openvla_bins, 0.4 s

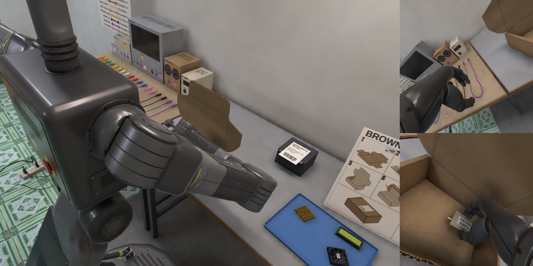R 2 105 1050, -5 79 61, 73 -39 57, 37, tips 15 21 124, 23 72 125, 6 73 125, -10 42 56, -22 42 51. L -351 -116 1140, 7 71 71, -72 52 -45, 36, tips 16 -21 124, 23 -72 125, 6 -73 126, -10 -40 66, -21 -39 60. Base. Camera 1555, 6 -79 -61

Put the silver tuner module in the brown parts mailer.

128 132 131 128 128 128 58 128 128 128 128 128 128 128 128 128 128 128 128 128 128 128 128 128 128 128 128 128 95 128 128 128 128 128 128 128 128 128 128 128 128 128 128 128 128 128 128
